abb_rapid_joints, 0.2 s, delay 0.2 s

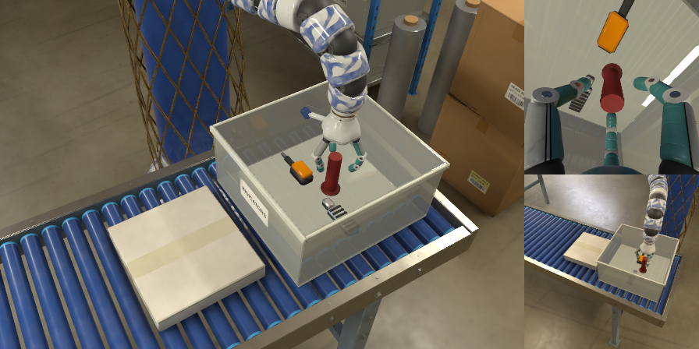R joints 21 11 -27 12 -43 -32 -80, 751 -8 918, -1 -1 -100, 0 100 -1, 70, tips 0 -42 147, 38 22 147, -37 21 146. Torso joints 823. Camera 1404 -637 1818, -57 37 -73, 53 85 1
MoveAbsJ [21.2,11.3,-26.7,12.4,-42.6,-32.2,-79.9], vmax, fine, tool0;
g_MoveTo 70.4;
Set_thumb [0.0,-42.4,146.8];
Set_index [38.2,22.2,146.6];
Set_middle [-37.3,21.3,146.5];
Set_torso [822.8];

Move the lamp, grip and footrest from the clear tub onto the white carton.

MoveAbsJ [21.7,11.2,-26.2,11.9,-41.4,-31.2,-79.3], vmax, fine, tool0;
g_MoveTo 64.3;
Set_thumb [0.0,-40.6,146.6];
Set_index [34.8,20.1,146.4];
Set_middle [-35.0,20.5,146.2];
